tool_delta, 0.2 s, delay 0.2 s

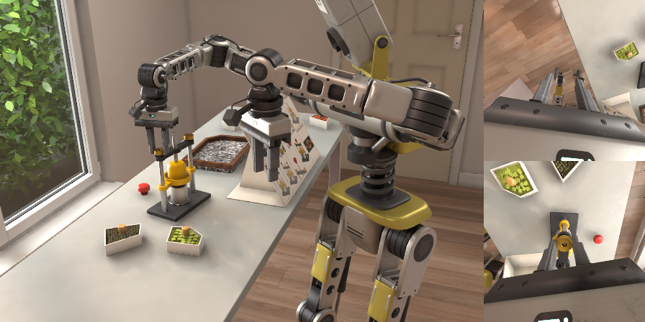R -245 543 1343, 0 100 0, -97 0 26, 29. L 35 436 952, 0 100 0, -49 0 87, 43. Base. Camera 1633, -1 40 92, 100 3 0

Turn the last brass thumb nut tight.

R500500500500500500514 L500500500500500500500 B500500500
